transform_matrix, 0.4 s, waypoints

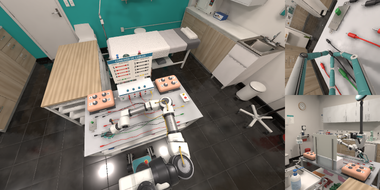R 408 274 24, -1 77 -64, 1 -64 -77, 14, tips 0 -22 199, 8 5 201, -7 3 200. Base. Camera 152 -23 968, 53 -15 -84, -27 -96 0
matrix: 1.000 0.009 -0.014 0.408 0.017 -0.642 0.766 0.274 -0.003 -0.767 -0.642 0.024; gripper: 0.014; thumb: 0.000 -0.022 0.199; index: 0.008 0.005 0.201; middle: -0.007 0.003 0.200
base: 0.000 0.000 0.000

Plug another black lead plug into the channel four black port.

matrix: 0.937 -0.227 0.263 0.502 -0.348 -0.606 0.716 0.166 -0.003 -0.762 -0.647 0.095; gripper: 0.000; index: 0.001 0.003 0.198; middle: 0.001 0.002 0.197
